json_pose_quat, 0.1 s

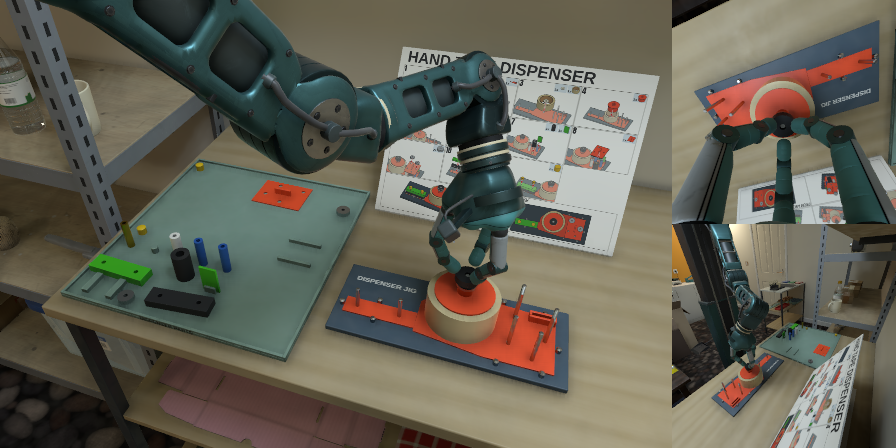R 447 -275 117, 0 0 -100, 75 66 1, 21, tips 0 -19 153, 16 9 153, -16 9 153. Base. Camera -103 -281 614, 73 27 -63, 33 -94 -1
{"arm": {"position": [0.447, -0.275, 0.117], "rotation": [0.001, 0.413, 0.911, 0.003], "gripper": 0.021, "thumb": [0.000, -0.019, 0.153], "index": [0.016, 0.009, 0.153], "middle": [-0.016, 0.009, 0.153]}, "base": [0.000, 0.000, 0.000]}

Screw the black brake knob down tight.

{"arm": {"position": [0.445, -0.274, 0.118], "rotation": [0.000, 0.164, 0.986, 0.003], "thumb": [0.000, -0.019, 0.152], "index": [0.016, 0.010, 0.153]}}
